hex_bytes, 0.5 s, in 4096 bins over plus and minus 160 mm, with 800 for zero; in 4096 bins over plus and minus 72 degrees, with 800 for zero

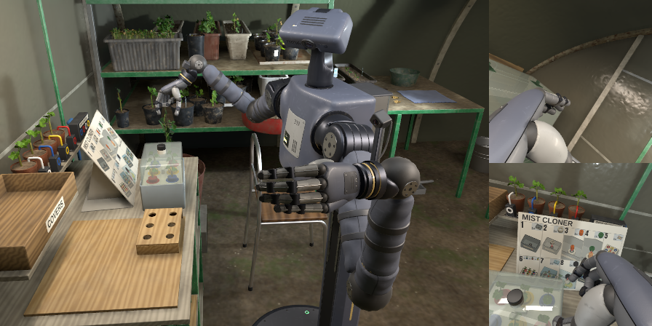R -300 510 1528, -6 91 -42, -99 -1 13, 36, tips 15 12 124, 15 81 125, 6 43 74, -10 41 64, -22 39 59. L 47 298 577, -96 13 23, 27 36 89, 96, tips 15 12 123, 21 -106 124, 4 -106 125, -13 -107 122, -28 -104 102. Base. Camera 828, 0 43 90, 100 0 0

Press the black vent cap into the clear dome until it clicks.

79B7FD744800800800A098008008008008008008008008007FE7F2815800800800800800800800800800000800800800800800800800800800800800800800800800800800800
